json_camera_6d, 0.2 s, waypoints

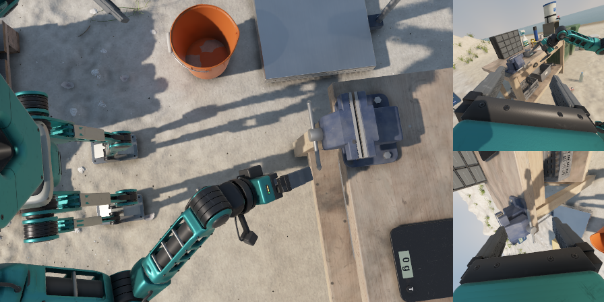R 130 56 844, 76 -21 61, -59 16 79, 94. L -175 -301 766, 74 67 -1, -64 70 33, 94. Camera 1831, 0 -12 -99
{"right": {"position": [0.130, 0.056, 0.844], "rotation": [0.267, 0.964, 0.006, -0.594, 0.160, 0.789], "gripper": 0.094}, "left": {"position": [-0.175, -0.301, 0.766], "rotation": [-0.225, 0.236, -0.945, -0.636, 0.700, 0.326], "gripper": 0.094}}

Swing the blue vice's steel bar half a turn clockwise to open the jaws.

{"right": {"position": [0.131, 0.057, 0.843], "rotation": [0.269, 0.963, 0.006, -0.594, 0.161, 0.788], "gripper": 0.094}, "left": {"position": [-0.175, -0.301, 0.766], "rotation": [-0.224, 0.236, -0.945, -0.636, 0.700, 0.326], "gripper": 0.094}}
